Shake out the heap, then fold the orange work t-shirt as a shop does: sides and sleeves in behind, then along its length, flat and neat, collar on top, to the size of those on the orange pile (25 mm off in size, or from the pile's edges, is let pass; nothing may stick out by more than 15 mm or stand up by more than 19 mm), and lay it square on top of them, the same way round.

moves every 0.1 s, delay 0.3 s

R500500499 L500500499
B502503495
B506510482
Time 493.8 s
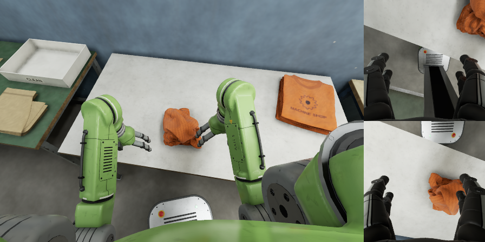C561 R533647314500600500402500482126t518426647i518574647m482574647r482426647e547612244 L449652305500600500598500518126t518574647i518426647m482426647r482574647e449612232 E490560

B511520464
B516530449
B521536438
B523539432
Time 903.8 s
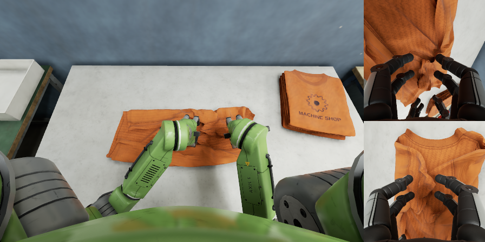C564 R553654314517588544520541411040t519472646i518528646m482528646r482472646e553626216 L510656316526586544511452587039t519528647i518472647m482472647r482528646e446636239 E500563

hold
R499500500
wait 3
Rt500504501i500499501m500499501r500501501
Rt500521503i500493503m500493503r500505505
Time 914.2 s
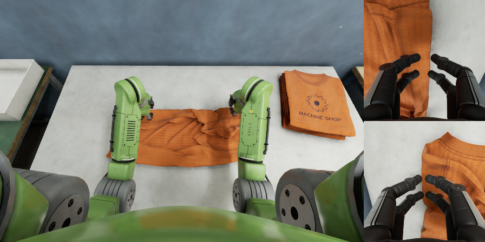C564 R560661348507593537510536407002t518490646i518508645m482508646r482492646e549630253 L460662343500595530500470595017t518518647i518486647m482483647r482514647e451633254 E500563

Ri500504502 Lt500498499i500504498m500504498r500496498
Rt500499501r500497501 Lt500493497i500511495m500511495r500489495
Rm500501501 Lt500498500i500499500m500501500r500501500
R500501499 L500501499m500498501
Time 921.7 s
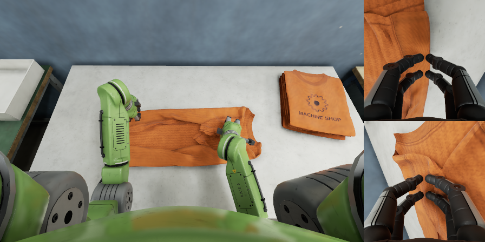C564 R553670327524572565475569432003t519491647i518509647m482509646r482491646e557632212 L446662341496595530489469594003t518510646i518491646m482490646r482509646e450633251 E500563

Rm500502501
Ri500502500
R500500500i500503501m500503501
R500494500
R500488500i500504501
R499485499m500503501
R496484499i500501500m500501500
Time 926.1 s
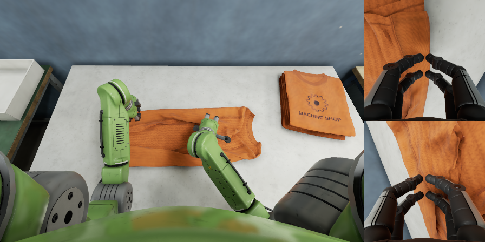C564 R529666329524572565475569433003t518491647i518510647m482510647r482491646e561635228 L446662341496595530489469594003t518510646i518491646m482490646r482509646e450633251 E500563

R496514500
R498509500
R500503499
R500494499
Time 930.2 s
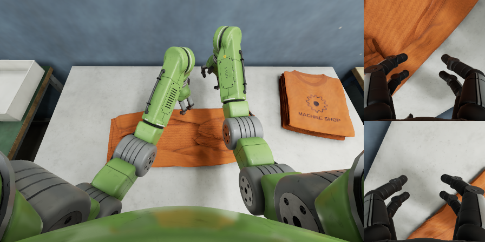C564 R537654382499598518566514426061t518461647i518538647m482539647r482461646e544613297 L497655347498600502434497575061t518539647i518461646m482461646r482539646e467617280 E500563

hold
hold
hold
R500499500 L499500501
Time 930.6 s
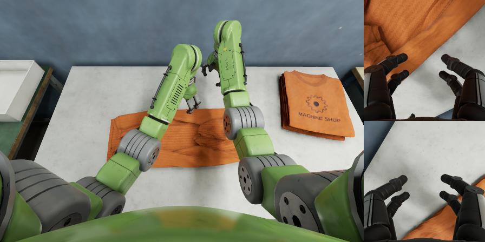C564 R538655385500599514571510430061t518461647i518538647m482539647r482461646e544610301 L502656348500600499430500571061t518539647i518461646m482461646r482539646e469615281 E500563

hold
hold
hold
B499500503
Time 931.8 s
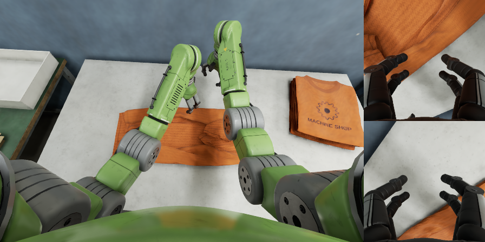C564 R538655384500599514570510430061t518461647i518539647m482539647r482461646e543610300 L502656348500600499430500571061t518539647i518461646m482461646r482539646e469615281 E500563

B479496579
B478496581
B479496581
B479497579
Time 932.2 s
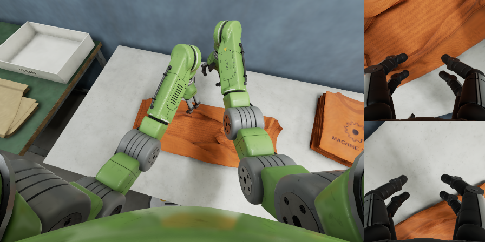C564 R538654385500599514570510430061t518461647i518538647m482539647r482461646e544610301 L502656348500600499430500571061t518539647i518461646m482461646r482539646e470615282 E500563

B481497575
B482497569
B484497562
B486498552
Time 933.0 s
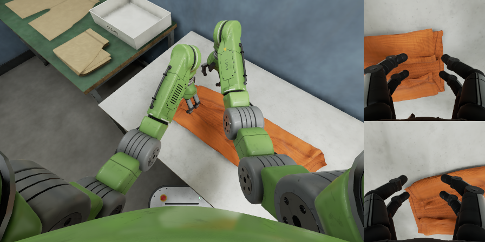C564 R538654385500599514570510430061t518461647i518539647m482539647r482461646e544610301 L502656348500600499430501571061t518539647i518461646m482461646r482539646e470615282 E500563

hold
hold
hold
hold
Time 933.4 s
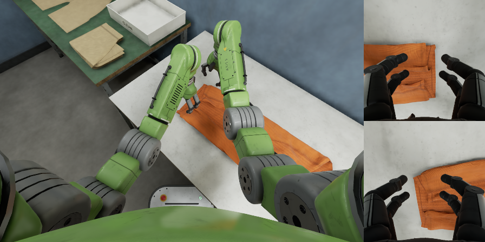C564 R538654385500599514570510430061t518461647i518539647m482539647r482461646e544610301 L502656348500600499430500571061t518539647i518461646m482461646r482539646e470615282 E500563

R499500498t500501500i500499500m500499500r500501500 L499500498t500499500i500501500m500501500r500499500
R496509498497499499500t500502500i500497500m500497500r500503500 L499509498500498499500t500498500i500503500m500503500r500497500
R492519499494497499500t500509499i500488498m500488498r500512499 L499518499499497499500t500491499i500513499m500513499r500487499
R490525500492496499500t500503500i500497500m500497500r500503500 L498523499499496499500t500498500i500503500m500503500r500497500
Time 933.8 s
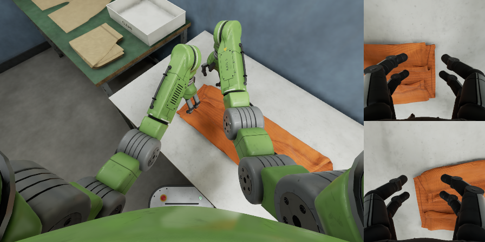C564 R538654385500599514570510430061t518461647i518539647m482539647r482461646e544610301 L502656348500600499430500571061t518539647i518461646m482461646r482539646e469615282 E500563

R490525500492496498500t500499500i500502500m500502500r500499500 L498522500499496498500i500499500m500499500r500502500
R490523499492497498500r500496501 L498522498499496498500
R492520498493497499500 L498519498499497499500m500497500
R494516498496498499500 L499515498500498499500
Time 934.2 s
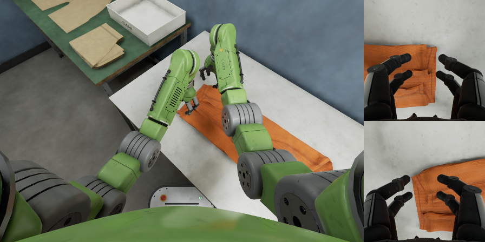C564 R535661385501600507573504432048t518467646i518531646m482531646r482468646e542609304 L502662348501600498427502569048t518533646i518469646m482469646r482531646e469619282 E500563

R496513498 L500512499
R498510498 L500510499
R500509498 L499508499500500500500
R500508499 L499508499
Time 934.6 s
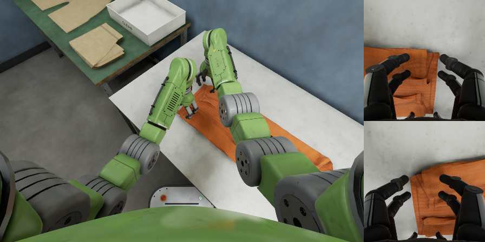C564 R532670384503600497576496435056t518464647i518536646m482536646r482464647e540605309 L502670348503600497424504565055t518535647i518465646m482464646r482536646e468623280 E500563

R500507499 L500508499
hold
hold
Rm500500501 Li500499501
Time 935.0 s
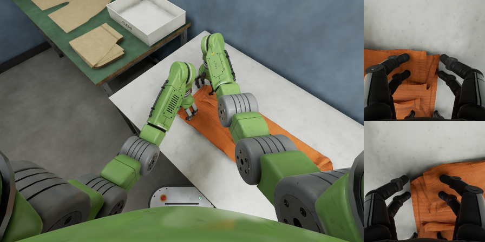C564 R531675384503600497576495435056t518464647i518536646m482536646r482464647e540606310 L501675348503600497424504565055t518535647i518465646m482464646r482536646e467624280 E500563

R501501499
Ri500499501 Li500498501m500500501
Rt500502500i500498501m500498500r500502500 Lt500498500i500501501m500501501r500499500
Rt500505500i500495500m500495500r500505500 Lt500495500i500505500m500505500r500495500
Rt500505500i500495500m500495500r500505500
Rt500505500i500495500m500495500r500505500 Lt500495500i500505500m500505500r500495500
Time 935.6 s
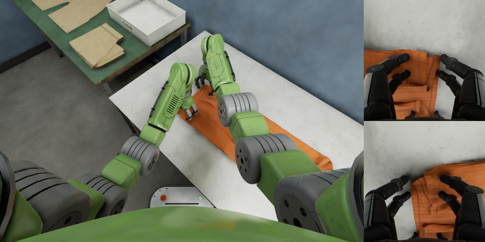C564 R532675385503600497576495435056t518464647i518536646m482536647r482464647e540606310 L502676348504600497424505565055t518536647i518465646m482464646r482536646e467624281 E500563

Rt500505500i500495500m500495500r500505500 Lt500495500i500505500m500505500r500495500
Rt500505500i500495500m500495500r500505500 Lt500495500i500505500m500505500r500495500
Rt500505500i500495500m500495500r500505500 Lt500495500i500505500m500505500r500495500
Rt500505500i500495500m500495500r500505500 Lt500495500i500505500m500505500r500495500
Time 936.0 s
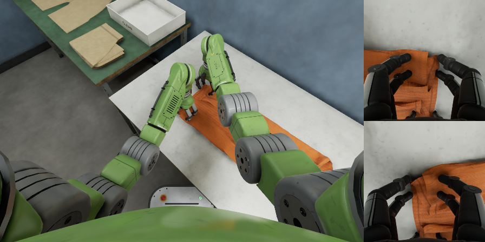C564 R532675385504600497576495435048t518469647i518533647m482533647r482469647e539606310 L502675348504600497424505565046t518530647i518468646m482468647r482532646e467624281 E500563

Rt500505500i500495500m500495500r500505500 Lt500495500i500505500m500505500r500496500
Rt500505500i500495500m500495500r500505500 Lt500495500i500505500m500505500r500495500
Rt500505500i500495500m500495500r500505500 Lt500495500i500504500m500505500r500496500
Rt500505500i500495500m500495500r500506500 Lt500495500i500504500m500505500r500496500
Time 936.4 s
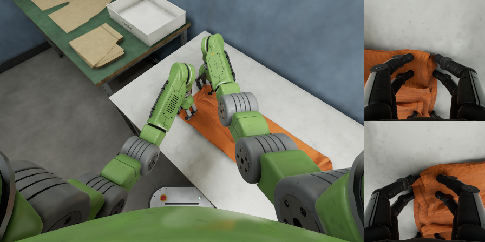C564 R532675385504600497576495435038t518476647i518529647m482529647r482475647e540606310 L502675348504600497424505565035t518524647i518473646m482472647r482526646e467624281 E500563

Rt500505500i500495500m500495500r500506500 Lt500495500i500504500m500505500r500496500
Rt500505500i500495500m500495500r500506500 Lt500495500i500504500m500505500r500496500
Rt500505500i500495500m500495500r500506500 Lt500495500i500504500m500505500r500495500
Rt500505500i500495500m500495500r500506500 Lt500495500i500504500m500505500r500495500
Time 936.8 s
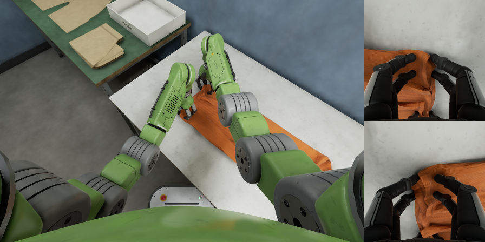C564 R532675385504600497576495435027t518482647i518525647m482524647r482481647e539606310 L502675348504600497424505565024t518517647i518477646m482477647r482521646e467624281 E500563

Rt500505500i500495500m500495500r500506500 Lt500495500i500504500m500505500r500495500
Rt500505500i500495500m500495500r500506500 Lt500495500i500504500m500505500r500495500
Rt500505500i500495500m500495500r500506500 Lt500495500i500504501m500505500r500495500
Rt500506500i500494500m500495500r500507499 Lt500495500i500504501m500505500r500495500
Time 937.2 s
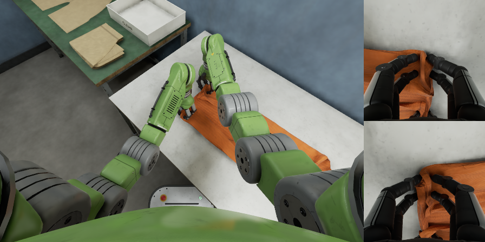C564 R532675385504600497576495435017t518488647i518521647m482520647r482488647e539606310 L502675348504600497424505565014t518511647i518481646m482481647r482516646e467624281 E500563

Rt500506500m500494500r500507499 Lt500494500i500505500m500506500r500495500
Rt500506500i500494500r500507499 Lt500494500i500506500m500506500r500494500
Rt500504499i500493499m500498499 Lt500495499i500502499m500507499r500494499
Ri500493499 Lt500496498m500503499r500493499
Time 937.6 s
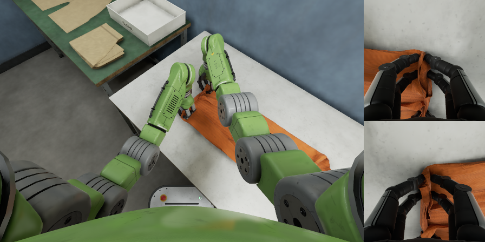C564 R532675385504600497576495435008t518494647i518518647m482517647r482493648e540606311 L502675348504600497424505565006t518506647i518484647m482485647r482511647e467624281 E500563

Rt500506497i500491497m500491497r500510495 Li500502499r500492499
Rt500518490i500474488m500472488r500527484 Lt500493497i500508497m500510496r500492496
Rt500529480i500460474m500458474r500540469 Lt500481490i500526488m500528486r500475485
Rt500532476i500455468m500454468r500545462 Lt500471481i500540476m500542473r500461471
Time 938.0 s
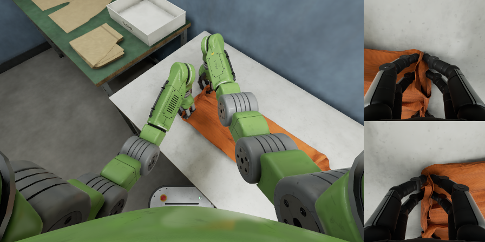C564 R532675385504600497576495435002t518498647i518516648m482517647r482496648e540606311 L502675348504600497424505565004t518503648i518484647m482486648r482508648e467624281 E500563

Lt500467475i500546468m500547466r500456464
Rr500544462 Lt500468476i500546469
Lm500545467
Rm500456469
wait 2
R501496497501500501500 L501496497501500501500
R503489495502500502500 L503489495502500502500
R505483494502500503500 L505484494502500503500
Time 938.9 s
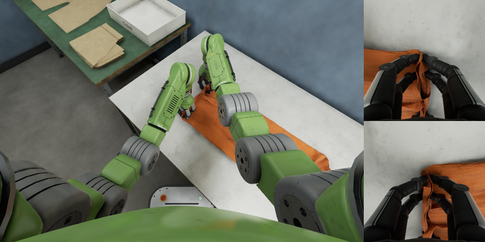C564 R532675385504600497576495435000t518499646i518515647m482514646r482497647e540606310 L502675348504600497424505565000t518501647i518485646m482488647r482506647e467624281 E500563

R506480493502500503500 L506480493502500503500
R508478492503500503500 L508478492503500503500
R509476491503500503500 L509476491503500503500
R510474490503500503500 L510474491503500503500
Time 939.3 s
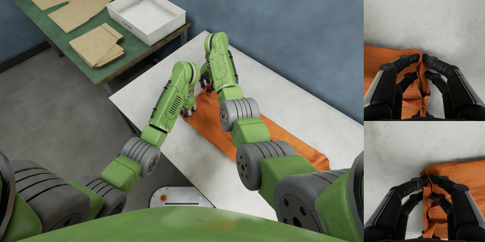C564 R533671383501600500576499435000t518499646i518515647m482514646r482497647e541608306 L503671346501600499424501565000t518501647i518485646m482488647r482506647e468624279 E500563

R510474490503500503500 L510474490503500503500
R511474489503500503500 L511474490503500504500
R511474489503500503500 L511475489503500504500
R512475489503500504500 L511475489503500503500
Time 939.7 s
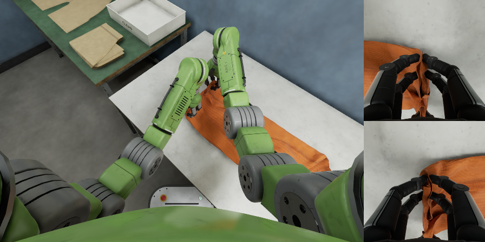C564 R537661380496600505576506435000t518499646i518515647m482514646r482497647e544611302 L507661343497600504424495565000t518501647i518485646m482488647r482506647e470621277 E500563

R512476489502500504500 L511476489503500503500
R512477489502500503500 L511477489503500504500
R512477489503500503500 L512477489503500504500
R512477488503500503500 L512477488503500503500
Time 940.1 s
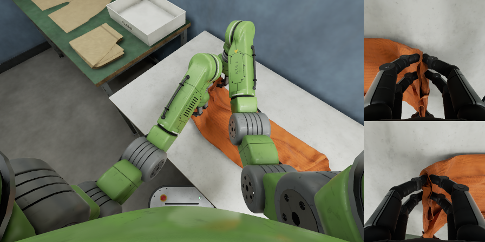C564 R542650376491599510575513435000t518499646i518515647m482514646r482497647e547611297 L511650339492599509425488565000t518501647i518485646m482488646r482507647e473615276 E500563

R513478487503500503500 L513478487503500503500
R513479487502500503500 L513478487503500503500
R513479487502500503500 L513478487503500503500
R514478487502500502500 L513479487503500503500
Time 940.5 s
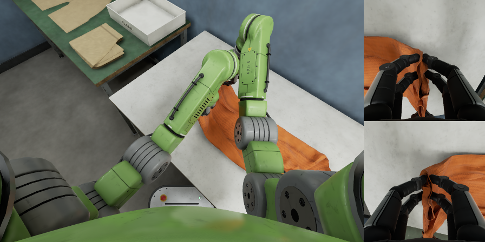C564 R547641372486598514574520436000t518499646i518515647m482514646r482497647e551610292 L517641335487598513426481564000t518501647i518485646m482488646r482507647e477608273 E500563

R513480487502500502500 L512481487502500502500
R508487491 L507487491501500501500
hold
R498499499500499500500
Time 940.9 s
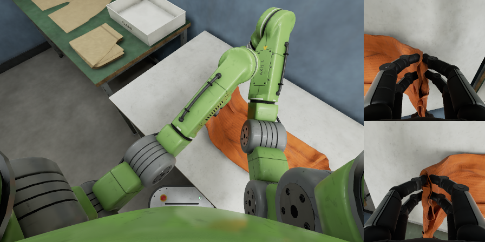C564 R553632367483597518573525437000t518499646i518515646m482514646r482497647e554608288 L522632330482597518427475563000t518501647i518485646m482488646r482507647e480601271 E500563

R498500500
hold
hold
L500499498501499500500
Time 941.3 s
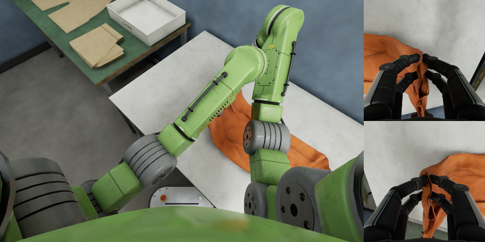C564 R554630365481597518574526437000t518499646i518515646m482514646r482497647e555606287 L524630329482597518427475563000t518501647i518485646m482488646r482507647e481597270 E500563

R499498498
R499498498
hold
Re499495496 Le497489498
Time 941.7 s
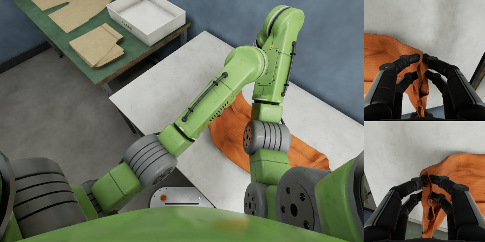C564 R554630365481597518574526438000t518499646i518515646m482514646r482497647e555606287 L524630329482597518426474562000t518501647i518485646m482488646r482507647e481597270 E500563

Re499495498
R499499498 L499499499
hold
hold
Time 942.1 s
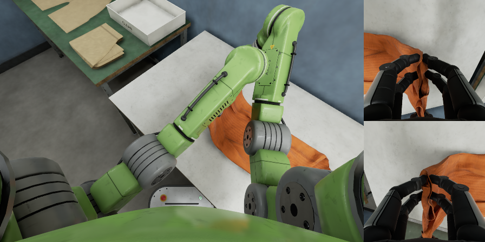C564 R554630365481597518574526438000t518499646i518515646m482514646r482497647e555606286 L524630329481597518426474562000t518501647i518485646m482488646r482507647e480596270 E500563

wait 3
B499498500
B494493500
B487484500
B479475500
